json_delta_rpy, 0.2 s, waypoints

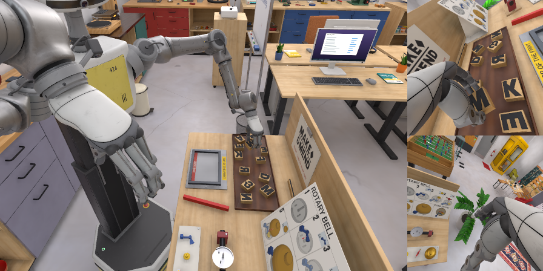R 597 -312 1484, 0 0 -100, 100 0 0, 104, tips 9 -10 133, 25 112 135, 7 113 135, -11 113 131. L 539 494 937, 0 0 -100, -82 57 0, 46, tips 13 -18 134, 25 -80 135, 7 -80 135, -11 -44 64. Base. Camera 852 -476 1776, -42 66 -62, 84 54 0

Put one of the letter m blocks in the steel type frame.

{"right": {"position": {"x": -0.8, "y": -0.8, "z": 0.2}, "rotation": {"roll": 0.1, "pitch": -0.1, "yaw": 0.0}}, "left": {"position": {"x": -14.8, "y": -46.3, "z": 2.8}, "rotation": {"roll": -0.3, "pitch": 0.3, "yaw": 10.4}, "grip": 0.30, "thumb": {"thumb_x": 1.0, "thumb_y": -15.2, "thumb_z": -2.1}, "index": {"index_x": -0.5, "index_y": 6.8, "index_z": -1.0}, "middle": {"middle_x": 0.1, "middle_y": 6.8, "middle_z": -1.8}, "ring": {"ring_x": 0.0, "ring_y": -0.6, "ring_z": -2.0}}, "base": {"forward": 0.1, "left": -0.1, "turn_left": 0.0}}
